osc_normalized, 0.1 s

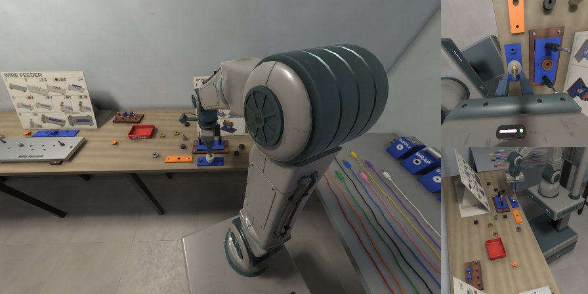R 412 26 100, 0 0 -100, 95 -32 0, 23. Camera -1 123 556, 64 -23 -73, -33 -94 0

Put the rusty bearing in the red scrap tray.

[0.030, -0.012, 0.087, 0.026, -0.010, -0.140, 0.51]
